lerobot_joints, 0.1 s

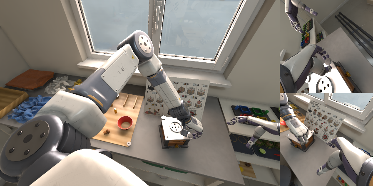R joints 54 21 -39 59 82 -78 -26, 632 -101 223, -34 26 -90, 61 79 0, 96, tips 15 -12 123, 21 106 124, 4 106 125, -13 107 122, -28 104 102. L joints 100 20 -146 97 15 -9 93, 530 66 129, 0 0 -100, -58 81 0, 29, tips 14 -25 124, 23 -69 125, 6 -69 125, -10 -40 66, -22 -39 60. Torso joints 887. Base. Camera 111 56 753, 53 49 -69, 68 -74 0
{"right_j1.pos": 54.2, "right_j2.pos": 21.0, "right_j3.pos": -39.5, "right_j4.pos": 58.8, "right_j5.pos": 82.5, "right_j6.pos": -78.0, "right_j7.pos": -26.0, "right_grip.pos": 100, "right_thumb_x.pos": 15.0, "right_thumb_y.pos": -12.1, "right_thumb_z.pos": 123.1, "right_index_x.pos": 21.1, "right_index_y.pos": 105.7, "right_index_z.pos": 124.2, "right_middle_x.pos": 4.0, "right_middle_y.pos": 106.4, "right_middle_z.pos": 125.3, "right_ring_x.pos": -12.5, "right_ring_y.pos": 106.7, "right_ring_z.pos": 121.6, "right_little_x.pos": -28.1, "right_little_y.pos": 104.4, "right_little_z.pos": 102.2, "left_j1.pos": 100.0, "left_j2.pos": 20.5, "left_j3.pos": -145.8, "left_j4.pos": 96.9, "left_j5.pos": 14.6, "left_j6.pos": -8.6, "left_j7.pos": 93.0, "left_grip.pos": 30, "left_thumb_x.pos": 14.5, "left_thumb_y.pos": -24.7, "left_thumb_z.pos": 123.9, "left_index_x.pos": 23.4, "left_index_y.pos": -68.9, "left_index_z.pos": 124.9, "left_middle_x.pos": 6.2, "left_middle_y.pos": -68.9, "left_middle_z.pos": 124.9, "left_ring_x.pos": -10.0, "left_ring_y.pos": -39.9, "left_ring_z.pos": 66.1, "left_little_x.pos": -21.6, "left_little_y.pos": -39.0, "left_little_z.pos": 59.8, "t1.pos": 887.5, "forward.pos": 0.0, "left.pos": 0.0, "turn_left.pos": 0.0}

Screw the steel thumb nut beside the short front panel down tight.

{"right_j1.pos": 54.2, "right_j2.pos": 21.0, "right_j3.pos": -39.5, "right_j4.pos": 58.8, "right_j5.pos": 82.5, "right_j6.pos": -78.0, "right_j7.pos": -26.0, "right_grip.pos": 100, "right_thumb_x.pos": 14.9, "right_thumb_y.pos": -12.0, "right_thumb_z.pos": 123.1, "right_index_x.pos": 21.1, "right_index_y.pos": 105.6, "right_index_z.pos": 124.3, "right_middle_x.pos": 3.9, "right_middle_y.pos": 106.3, "right_middle_z.pos": 125.3, "right_ring_x.pos": -12.6, "right_ring_y.pos": 106.7, "right_ring_z.pos": 121.6, "right_little_x.pos": -28.2, "right_little_y.pos": 104.3, "right_little_z.pos": 102.2, "left_j1.pos": 98.0, "left_j2.pos": 21.1, "left_j3.pos": -141.9, "left_j4.pos": 101.8, "left_j5.pos": 22.2, "left_j6.pos": -27.1, "left_j7.pos": 99.9, "left_grip.pos": 30, "left_thumb_x.pos": 14.6, "left_thumb_y.pos": -25.0, "left_thumb_z.pos": 123.9, "left_index_x.pos": 23.4, "left_index_y.pos": -68.9, "left_index_z.pos": 124.8, "left_middle_x.pos": 6.2, "left_middle_y.pos": -68.9, "left_middle_z.pos": 124.8, "left_ring_x.pos": -10.0, "left_ring_y.pos": -40.1, "left_ring_z.pos": 65.5, "left_little_x.pos": -21.2, "left_little_y.pos": -39.2, "left_little_z.pos": 59.1, "t1.pos": 888.3, "forward.pos": 0.0, "left.pos": -0.1, "turn_left.pos": 0.0}
